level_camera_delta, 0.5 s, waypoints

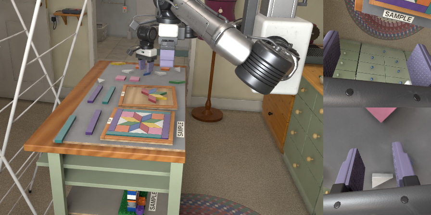R -55 498 1571, 0 100 -1, -78 0 63, 41. L 27 263 943, 0 100 0, 2 0 100, 94. Base. Camera 1419, 2 41 91, 100 -5 0

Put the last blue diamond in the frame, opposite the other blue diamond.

R494516558500518500500 L500500500
